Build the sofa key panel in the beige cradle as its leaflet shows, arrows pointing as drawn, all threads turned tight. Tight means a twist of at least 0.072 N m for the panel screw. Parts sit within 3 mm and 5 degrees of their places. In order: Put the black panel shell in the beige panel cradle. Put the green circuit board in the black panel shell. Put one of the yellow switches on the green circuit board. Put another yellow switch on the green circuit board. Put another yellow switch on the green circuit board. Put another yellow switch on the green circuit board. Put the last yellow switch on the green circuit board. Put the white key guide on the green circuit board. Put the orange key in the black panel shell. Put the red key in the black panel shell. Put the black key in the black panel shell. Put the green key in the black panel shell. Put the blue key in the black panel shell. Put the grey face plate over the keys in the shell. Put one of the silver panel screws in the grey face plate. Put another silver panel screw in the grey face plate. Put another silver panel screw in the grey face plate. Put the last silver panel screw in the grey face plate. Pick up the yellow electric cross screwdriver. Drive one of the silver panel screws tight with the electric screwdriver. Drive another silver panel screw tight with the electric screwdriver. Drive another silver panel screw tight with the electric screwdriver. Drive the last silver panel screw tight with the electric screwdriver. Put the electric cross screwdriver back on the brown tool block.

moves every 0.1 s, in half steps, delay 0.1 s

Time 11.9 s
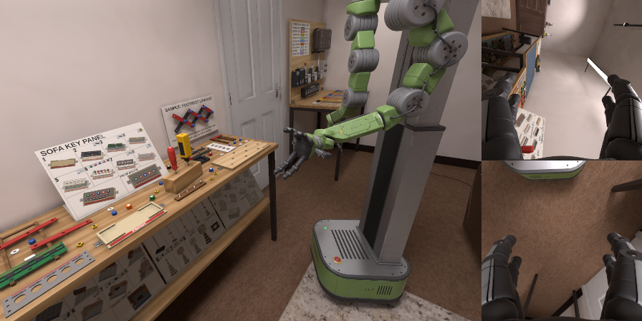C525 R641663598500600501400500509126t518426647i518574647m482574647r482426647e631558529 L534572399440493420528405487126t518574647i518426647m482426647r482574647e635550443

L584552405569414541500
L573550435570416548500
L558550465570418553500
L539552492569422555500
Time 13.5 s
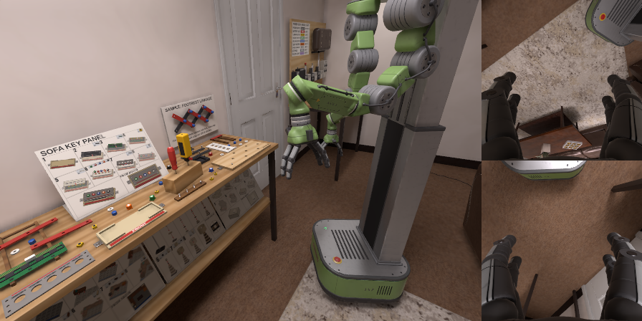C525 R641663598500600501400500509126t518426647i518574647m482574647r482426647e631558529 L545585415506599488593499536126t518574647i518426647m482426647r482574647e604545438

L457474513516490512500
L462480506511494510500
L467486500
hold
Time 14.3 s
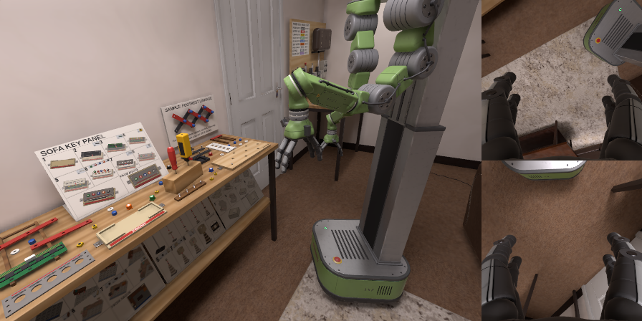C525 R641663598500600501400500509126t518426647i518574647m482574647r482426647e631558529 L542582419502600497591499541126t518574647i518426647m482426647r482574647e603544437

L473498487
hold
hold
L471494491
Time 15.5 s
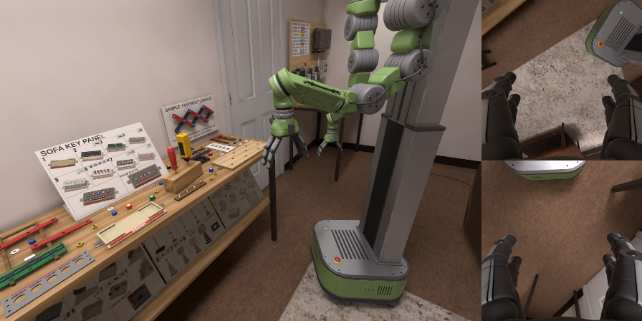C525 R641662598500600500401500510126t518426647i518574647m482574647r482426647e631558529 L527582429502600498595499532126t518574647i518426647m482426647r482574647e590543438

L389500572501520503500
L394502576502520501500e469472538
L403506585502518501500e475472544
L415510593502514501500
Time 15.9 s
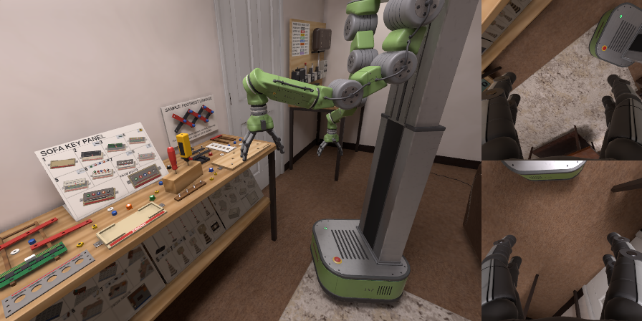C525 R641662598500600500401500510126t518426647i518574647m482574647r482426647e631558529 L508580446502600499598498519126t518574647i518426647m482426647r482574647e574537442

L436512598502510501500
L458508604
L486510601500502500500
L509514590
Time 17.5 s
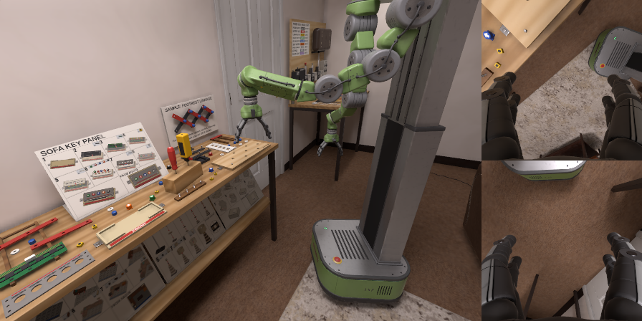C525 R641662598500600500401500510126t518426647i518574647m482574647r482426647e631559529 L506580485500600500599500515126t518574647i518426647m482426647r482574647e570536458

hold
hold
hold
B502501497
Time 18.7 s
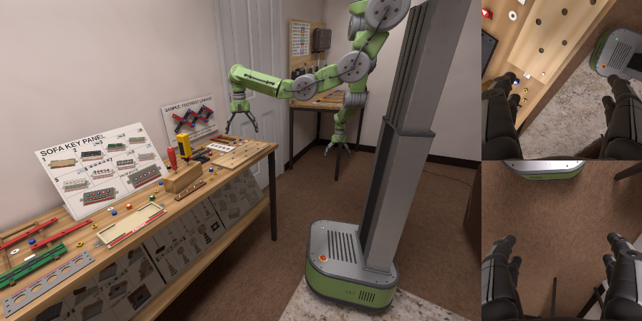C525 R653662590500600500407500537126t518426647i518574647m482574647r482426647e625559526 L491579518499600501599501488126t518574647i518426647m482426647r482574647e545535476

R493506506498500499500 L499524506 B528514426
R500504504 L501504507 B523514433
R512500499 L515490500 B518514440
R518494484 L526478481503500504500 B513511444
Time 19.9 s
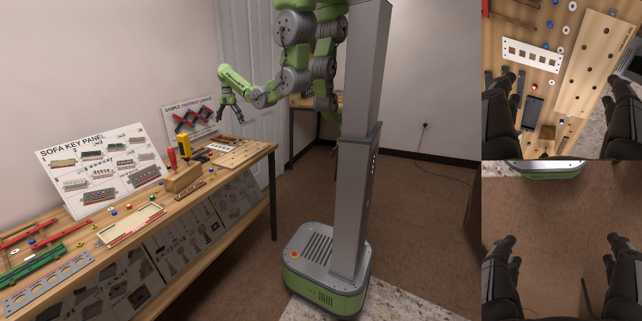C525 R651662573500600500422500562126t518426647i518574647m482574647r482426647e608559526 L474575553498600504592504460126t518574647i518426647m482426647r482574647e527537487

L518542471 B536546503
L512556475488500492500 B536545502
L516546475 B533541501
L525524474 B527534501
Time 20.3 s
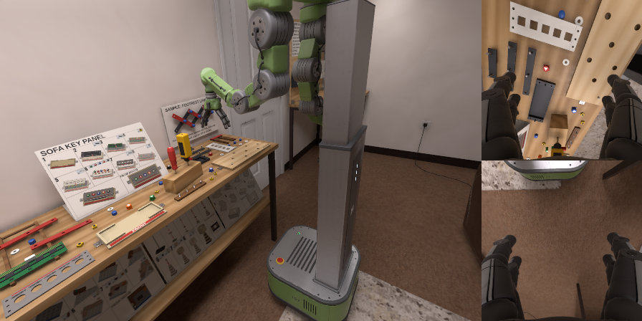C525 R629662568501600499421501562126t518426647i518574647m482574647r482426647e590559520 L453580545500600501592500461126t518574647i518426647m482426647r482574647e510538480

R516502494 L537520469495502497500 B518524501
R518504495 L544528463493502497500 B508512500
L545534461491500496500
L540534466
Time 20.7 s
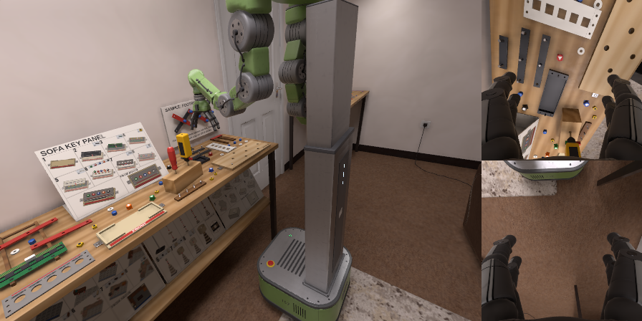C525 R619662564501600500422500562126t518426647i518574647m482574647r482426647e577559517 L444580541500600501592500460126t518574647i518426647m482426647r482574647e497539476

R507506503e501502489 L531534471e467488529
Re504496491 L521534470e466490530
Re503496493 Le464492534
hold
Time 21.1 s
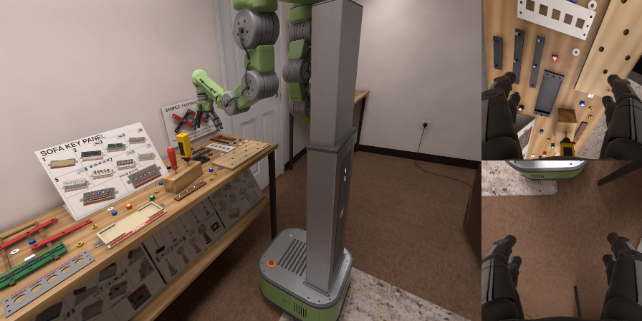C525 R620662565500600499421501562126t518426647i518574647m482574647r482426647e577559517 L446580541500600500592500461126t518574647i518426647m482426647r482574647e498538475

L520532467
hold
hold
hold
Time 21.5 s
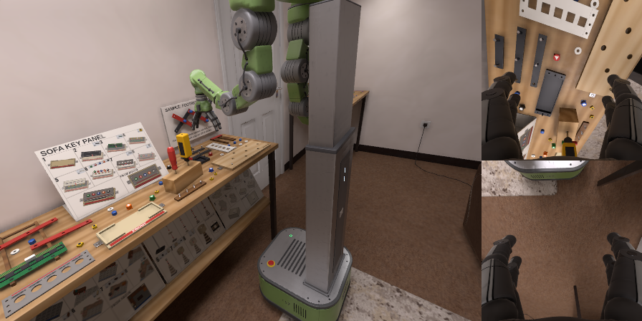C525 R619662565501600500421501562126t518426647i518574647m482574647r482426647e577559517 L445580541500600501592500461126t518574647i518426647m482426647r482574647e498538475

R504510497e501506489 L522538471e464500534
R504522497e501520489 L521554470e464516534
R504538495e501536489 L521570470e464532534
R504548495e502544490 L521578470e463540536
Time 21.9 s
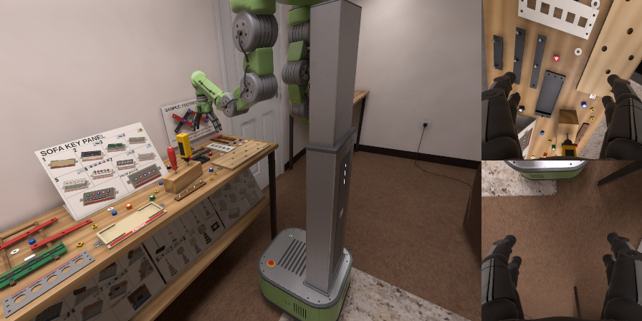C525 R620666565501600500421501562126t518426647i518574647m482574647r482426647e577563517 L445584541500600501592500461126t518574647i518426647m482426647r482574647e498542475

R504548497e501544489 L522576473e463540536
R505538498e499538488 L522566473e463534536
R505522498e499522488 L522550473
hold
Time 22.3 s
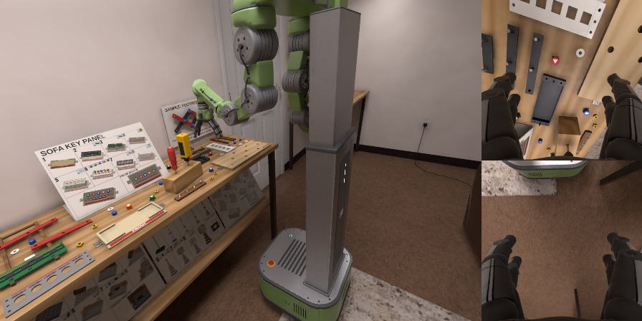C525 R619674564501600500421501562126t518426647i518574647m482574647r482426647e577570517 L445592541500600500592500461126t518574647i518426647m482426647r482574647e498549476

hold
hold
hold
hold
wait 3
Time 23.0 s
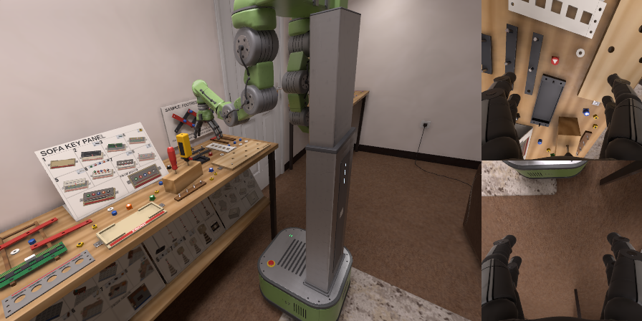C525 R619674565501600500421501562126t518426647i518574647m482574647r482426647e577571517 L445592541500600500592500461126t518574647i518426647m482426647r482574647e497550476

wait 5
L502534463495506497500t500499500i500501500m500501500r500499500
L482542454495510496500t500493500i500507500m500507500r500493500
L465552442495514496500t500488500i500512500m500512500r500488500
L460560430494518495500t500489500i500511500m500511500r500488500
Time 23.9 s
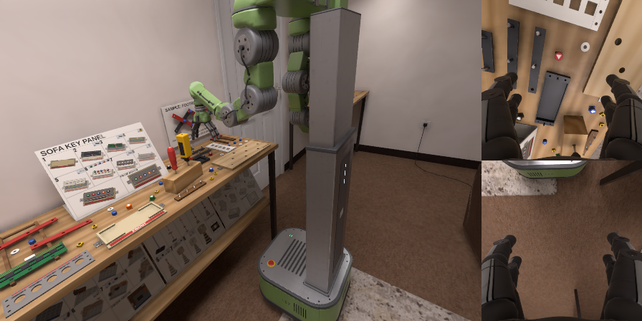C525 R620674565500600500421501562126t518426647i518574647m482574647r482426647e577571517 L440594538501600501590500456124t518570647i518430647m482430647r482570647e496550475

L465566420494520495500t500491500i500511500m500511500r500489500
L474568415495520496500t500494500i500511500m500511500r500489500
L483568417497518496500t500495500i500511500m500511500r500489500
L493566424495516496500t500495500i500511500m500511500r500489500
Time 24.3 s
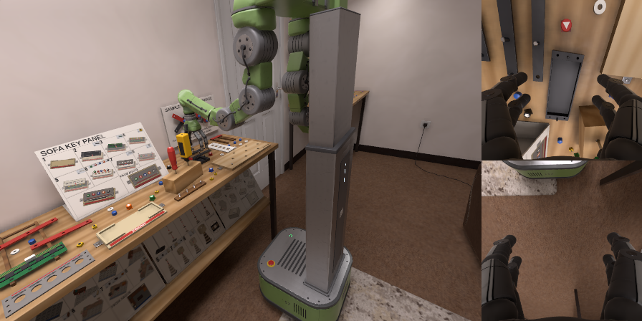C525 R619674565501600500421501562126t518426647i518574647m482574647r482426647e577571517 L426603525501600501582500443095t518557647i518446647m482446647r482554647e491553469

L501564432495514496500t500494500i500504500m500504500r500496500
L504560440495510496500t500492500i500504500m500504500r500496500
L508556449495506496500t500492500i500503500m500503500r500497500
L512546459495504496500t500497500i500512499m500512499r500488499
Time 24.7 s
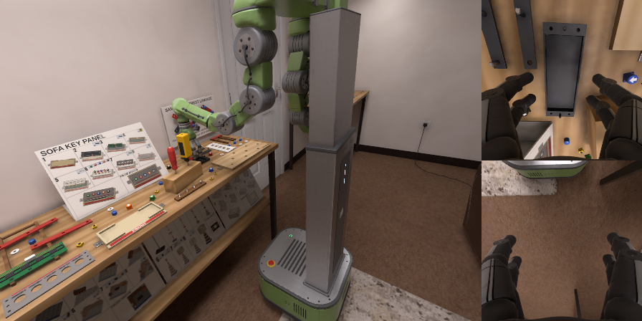C525 R619674565501600500421501562126t518426647i518574647m482574647r482426647e577571517 L421610516501600501577500437081t518549647i518452647m482452647r482548647e491556466

L520538467t500502500i500501500m500501500r500499500
Lt500498500i500499500m500499500r500501500
L528528478i500496500m500496500
hold
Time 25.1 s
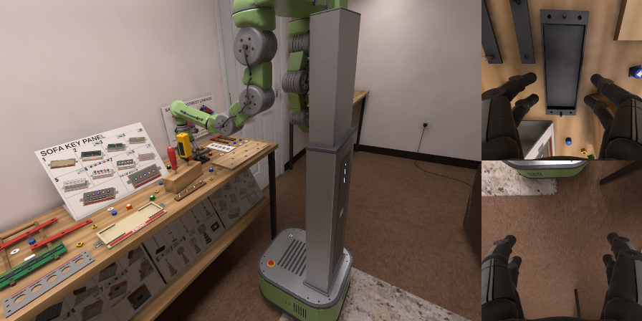C525 R619674565501600500421501562126t518426647i518574647m482574647r482426647e577571517 L420611515500600500577500436076t518547647i518455647m482455647r482545647e490556465

hold
hold
L531528477
L533526478
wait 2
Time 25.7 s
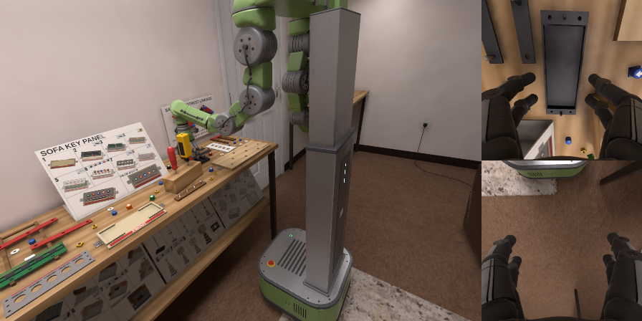C525 R619674565501600500421501562126t518426647i518574647m482574647r482426647e577571517 L420610515500600500577500436075t518546647i518454647m482454647r482546647e491556465

L531534477
L531548477
L532564479495502496500
L531568481
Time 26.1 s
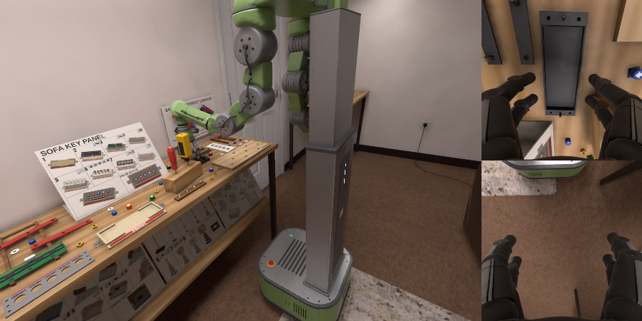C525 R619674565501600500421501562126t518426647i518574647m482574647r482426647e577571517 L421613515500600500577500436075t518546647i518454647m482454647r482546647e491557465

L529564480
L526554481497502496500
L525546479
L525534479
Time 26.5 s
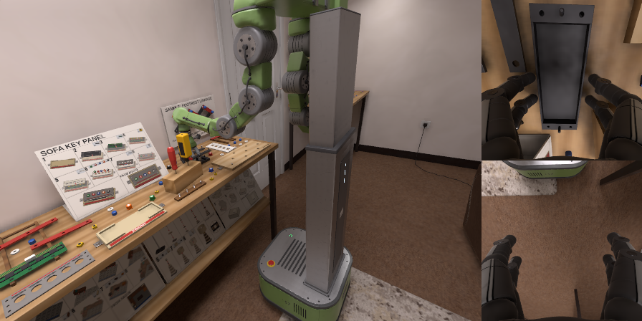C525 R619674565501600500421501562126t518426647i518574647m482574647r482426647e577571517 L421620516500600500576500435075t518546647i518454647m482454647r482546647e491559465

hold
hold
Lt500498499i500503499m500503499r500497499
Lt500493493i500505496m500505496r500492492
Lt500491491i500505495m500505495r500495496
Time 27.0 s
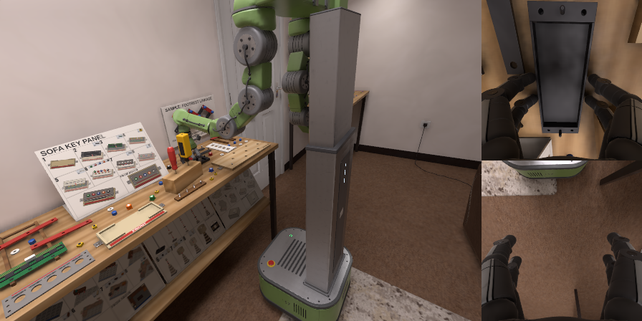C525 R619674565501600500421501562126t518426647i518574647m482574647r482426647e577571517 L421621516500600500576500435070t518543645i518457645m482457645r482542645e491559465

Lt500495493i500505493m500505493r500495493
Lt500497500i500506500m500506500r500495501
Lt500492503i500515501m500515501r500486500
Lt500485501i500523500m500523500r500478499
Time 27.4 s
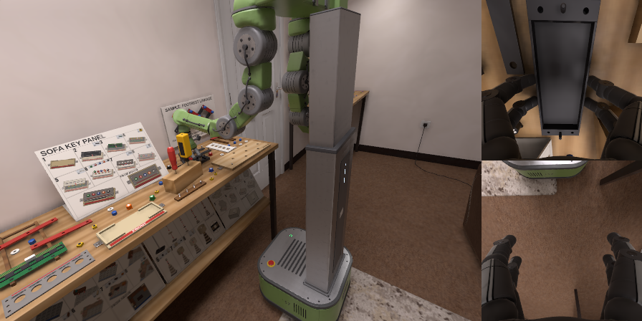C525 R619674565501600500421501562126t518426647i518574647m482574647r482426647e577571517 L421621516500600500576500435066t518541641i518458643m482458643r482541642e491559465

Lt500483498i500526497m500526497r500475496
Lt500483496m500525495
Li500525495
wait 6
L528510478
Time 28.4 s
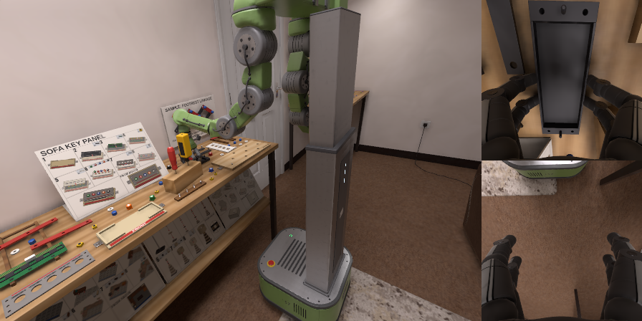C525 R619674565501600500421501562126t518426647i518574647m482574647r482426647e577571517 L421621516500600500576500435064t518540643i518460644m482460644r482540643e491559465

L528496478
L526480477496500494500
L521468474
L506452463
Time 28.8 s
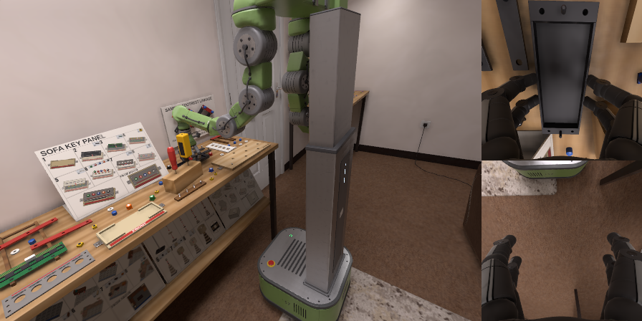C525 R619674565501600500421501562126t518426647i518574647m482574647r482426647e577571517 L421613516500600500576500435064t518540643i518460644m482460644r482540643e490557465

L496448452494500493500
Re502502492 L480438444e419434531
Re502504490 L467428443496498494500e411422529
Re502504490 L462422436497498496500e409420524
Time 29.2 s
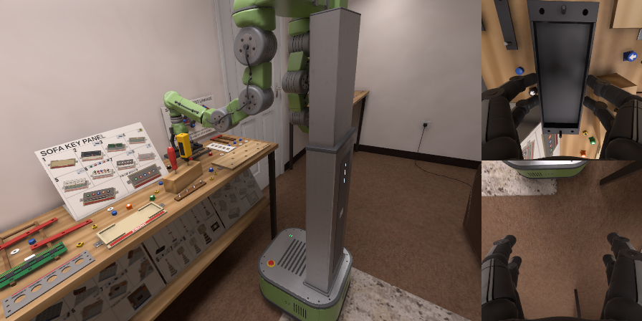C525 R619674565501600500421501562126t518426647i518574647m482574647r482426647e577571517 L411593511499600501576501435064t518540643i518460644m482460644r482540643e482545466

Re501504489 L459414432498500499500e411420520
Re501504489 L455408426499500502500e412418514
Re502492490 L456406420502500505500e413418508
Re503498493 L455410406501500507500e419424498
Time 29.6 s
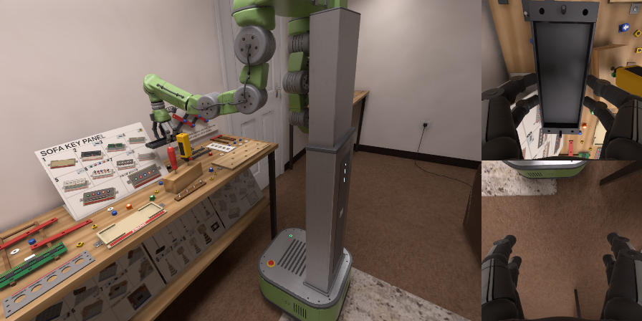C525 R619674565501600500421501562126t518426647i518574647m482574647r482426647e577572516 L397575499500600500577500436064t518540643i518460644m482460644r482540643e472531463

L458418396500498509500e421434490
L465444386e429452482
L472466381e436472477
L482496379e443492476
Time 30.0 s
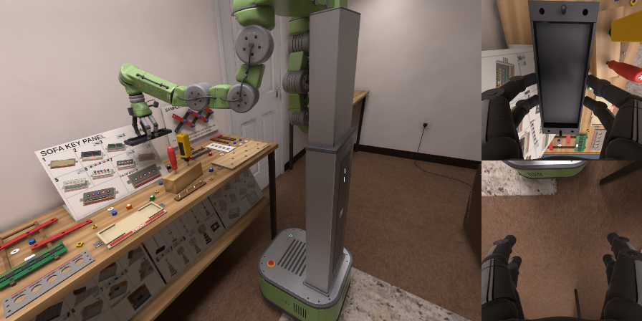C525 R619674564501600500421501562126t518426647i518574647m482574647r482426647e577571517 L386567478501600500577499436064t518540643i518460644m482460644r482540643e465525454

Re501498489 L491522381500500509500
R505502498 L500544387499498506500
L505556394498498504500
L512574399
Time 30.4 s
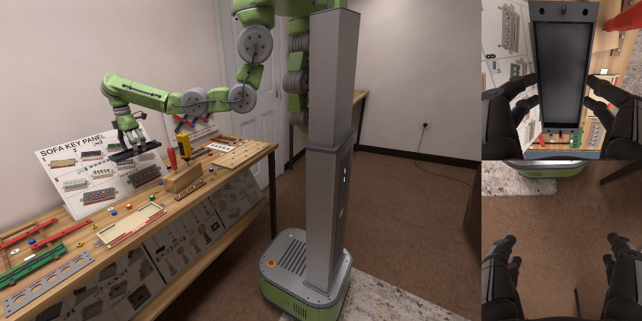C525 R619674564501600500421501562126t518426647i518574647m482574647r482426647e577571516 L381577454500600501578500437064t518540643i518460644m482460644r482540643e465532444

L514582403499500502500
L516586408498500499500
L517588415499498497500
L517584426
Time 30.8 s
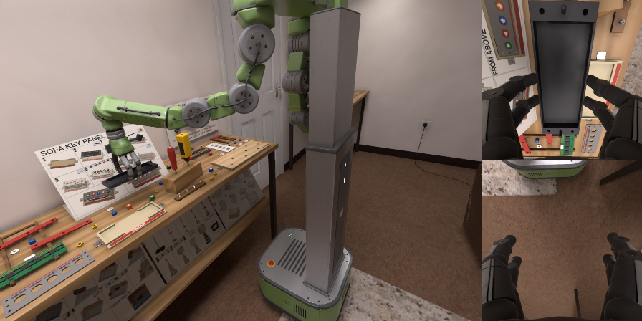C525 R619674564501600500421501562126t518426647i518574647m482574647r482426647e577571516 L381592437501600500578500437064t518540643i518460644m482460644r482540643e465538437

L519574436
L520564448
L521556459
L522544468
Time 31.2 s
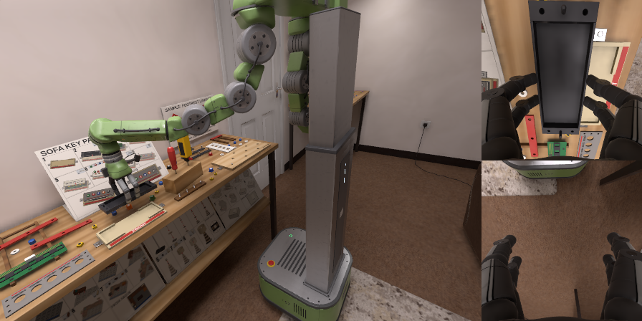C525 R619674564501600500421501562126t518426647i518574647m482574647r482426647e577571516 L381608422501600500578500438064t518540643i518460644m482460644r482540643e464542431

L522534477
L524526487
hold
hold
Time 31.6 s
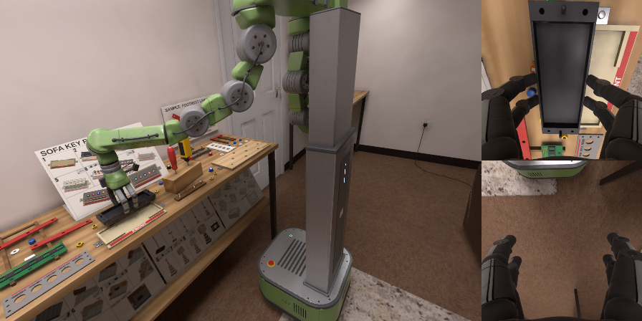C525 R619674564501600500421501562126t518426647i518574647m482574647r482426647e577571516 L380613417500600500578500438064t518540643i518460644m482460644r482540643e463542429

hold
L539516483498500495500
L546518462494500495500
L549518452491500496500
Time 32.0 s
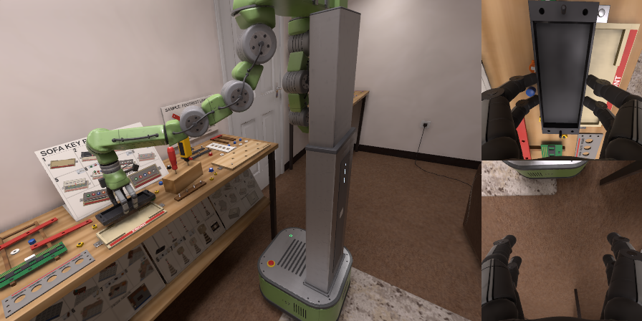C525 R619674564501600500421501562126t518426647i518574647m482574647r482426647e577571516 L382612414501600498578498438064t518540643i518460644m482460644r482540643e464543428

L546518453491500496500
L539518463
L531512472497498496500
L524508487497498496500
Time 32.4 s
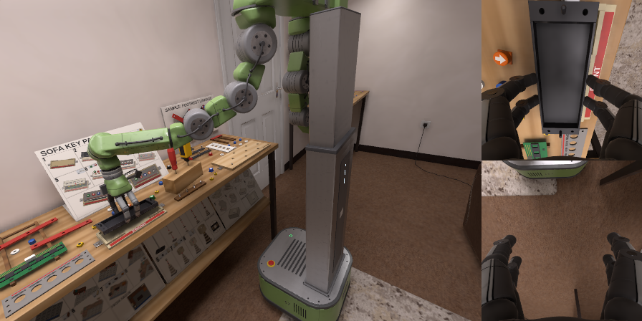C525 R619674564501600500421501562126t518426647i518574647m482574647r482426647e577571516 L387615405502600494578494438064t518540643i518460644m482460644r482540643e467545426

hold
hold
hold
hold
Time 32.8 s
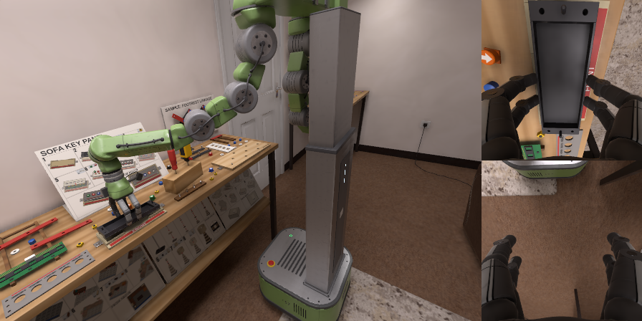C525 R619674564501600500421501562126t518426647i518574647m482574647r482426647e577571516 L388616404503600492578493438064t518540643i518460644m482460644r482540643e467545426

hold
L513500500
L513502500
L513500500
L512498499
hold
